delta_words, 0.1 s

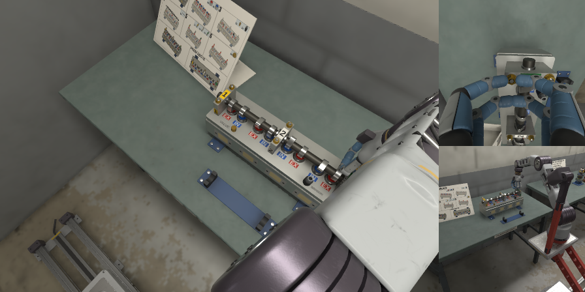R 319 582 217, -9 99 7, -60 0 -80, 10, tips 18 -13 131, 18 14 131, -18 5 129, -18 -5 129. Base. Camera 1639, -1 91 42, 100 1 0

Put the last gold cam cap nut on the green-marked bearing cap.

R right 1 down 1 away 2 cw 7 close 10t500499500i500499500m500499500r500501500 B500500500
